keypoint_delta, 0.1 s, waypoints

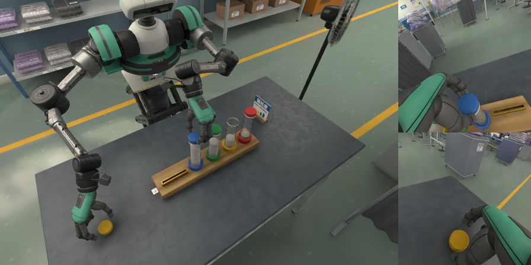R -327 746 239, 32 93 -18, -50 1 -87, 63, tips 15 8 124, 23 86 126, 6 86 125, -10 41 66, -21 39 60. L -14 571 481, -19 96 -19, -69 1 72, 38, tips 15 -20 124, 24 -73 125, 6 -72 125, -10 -43 56, -22 -42 51. Base. Camera 786, 0 75 66, 100 0 0

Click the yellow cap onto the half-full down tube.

R501511500502500505498499497t500500500i500500500m500500500r500500500l499500500 L500510498510499493490499512t504464488i497519495m499517494r500500500l500500500 B500500500
